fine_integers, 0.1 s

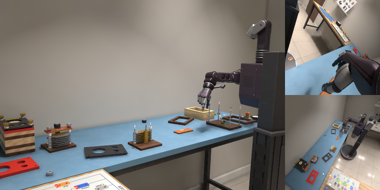R 286 165 159, 4 4 -100, -57 82 1, 37, tips 13 6 104, 13 74 105, 5 36 63, -8 33 55, -18 32 50. Base. Camera -974 1063 455, 92 -36 -15, -37 -93 1
28643,16530,15930,-9205,29498,354,3677,1260,587,10441,1257,7436,10540,494,3612,6262,-818,3329,5546,-1809,3244,5037,0,0,0

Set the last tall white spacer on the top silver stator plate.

33735,12925,16619,-4205,30119,327,1914,1260,1917,10445,1255,6311,10545,492,3610,6251,-819,3332,5499,-1794,3244,5041,0,0,0
